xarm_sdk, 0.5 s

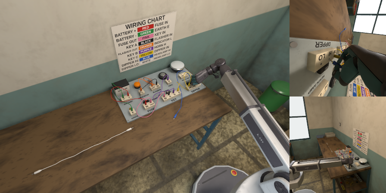R 809 5 64, 67 42 -62, -57 82 -7, 0, tips 19 37 104, 19 57 104, 7 33 70, -8 29 64, -17 31 56. Base. Camera 187 615 841, 61 -23 -76, -38 -92 -3
arm.set_servo_cartesian([809.4, 4.6, 64.4, -173.7, 51.6, -140.1])
arm.set_gripper_position(0)
arm.move_thumb(18.9, 37.5, 104.2)
arm.move_index(19.4, 56.7, 103.7)
arm.move_middle(6.8, 32.7, 70.0)
arm.move_ring(-7.9, 28.5, 64.2)
arm.move_little(-17.1, 30.9, 56.3)
base.move(0.0, 0.0, 0.0)

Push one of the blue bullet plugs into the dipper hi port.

arm.set_servo_cartesian([807.1, 2.7, 65.9, -173.8, 51.7, -140.1])
arm.move_thumb(18.9, 42.5, 101.2)
arm.move_index(19.4, 54.7, 102.7)
arm.move_middle(6.8, 32.7, 73.1)
arm.move_ring(-7.9, 29.6, 65.2)
arm.move_little(-16.0, 30.9, 59.4)
